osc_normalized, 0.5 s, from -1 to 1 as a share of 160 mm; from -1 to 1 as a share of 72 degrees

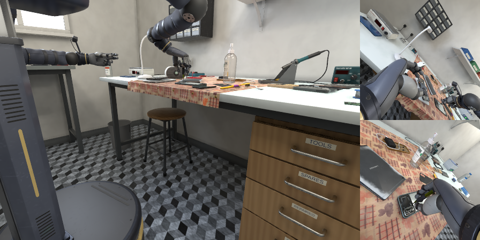R 549 -188 816, 10 -13 -99, 50 -85 16, 7, tips 15 36 124, 24 58 126, 6 57 126, -10 40 66, -21 39 59. L 471 230 904, 29 -96 0, -96 -29 0, 35, tips 15 -22 124, 24 -72 125, 6 -72 125, -10 -40 66, -22 -39 59. Base. Camera -283 -670 856, 82 49 -29, 52 -86 0

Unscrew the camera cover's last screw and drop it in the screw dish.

[0.000, 0.000, 0.000, 0.000, 0.000, 0.000, 1.00, 0.013, 0.086, -0.038, -0.012, -0.050, -0.018, 0.000, -0.037, -0.025, 0.000, 0.001, -0.025, 0.004, 0.002, -0.025, 0.000, 0.000, 0.000, 0.000, 0.000, 0.000, 0.28, 0.000, 0.000, 0.000, 0.000, 0.000, 0.000, 0.000, 0.000, 0.000, 0.000, 0.000, 0.000, 0.000, 0.000, 0.000, 0.000, 0.000, 0.000]
